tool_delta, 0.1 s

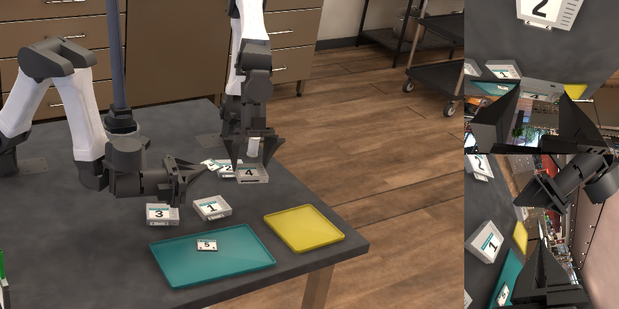R 17 735 1177, 96 0 28, 0 -100 1, 2. L 127 780 1276, 11 87 -48, 98 0 22, 69. Camera 857, 6 51 86, 99 -11 0

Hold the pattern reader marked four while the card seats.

R500500500500500500498 L491498492512501521495
